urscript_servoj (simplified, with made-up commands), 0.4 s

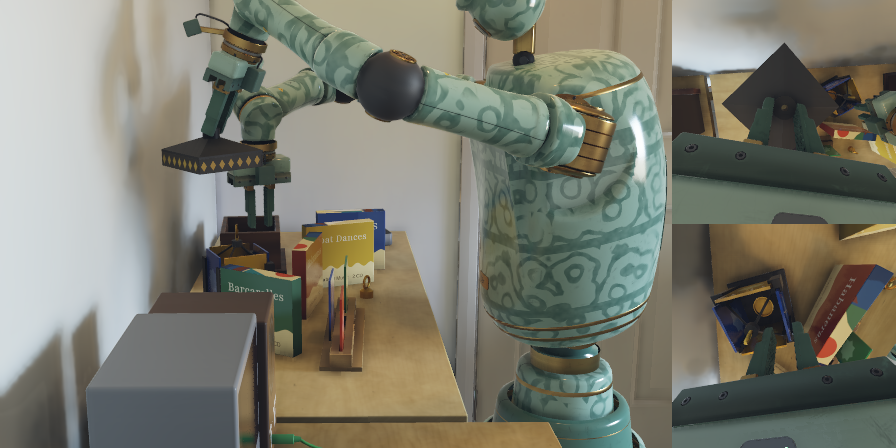R joints 113 26 -105 85 -111 99 -83, 559 -139 938, 0 -4 -100, -94 -33 1, 22. L joints 117 21 -76 74 -132 114 -6, 628 98 1145, 37 -14 -92, -36 -93 0, 25. Torso joints 257. Base. Camera 554 1551 1310, -8 -97 -22, -100 8 0
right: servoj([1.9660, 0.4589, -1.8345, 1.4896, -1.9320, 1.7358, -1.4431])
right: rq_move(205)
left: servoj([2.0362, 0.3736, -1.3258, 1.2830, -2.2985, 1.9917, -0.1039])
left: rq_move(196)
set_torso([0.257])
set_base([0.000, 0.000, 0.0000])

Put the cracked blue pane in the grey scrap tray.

right: servoj([1.9064, 0.4578, -1.8457, 1.4860, -1.9560, 1.6787, -1.4215])
left: rq_move(212)
set_base([0.000, 0.000, 0.0002])
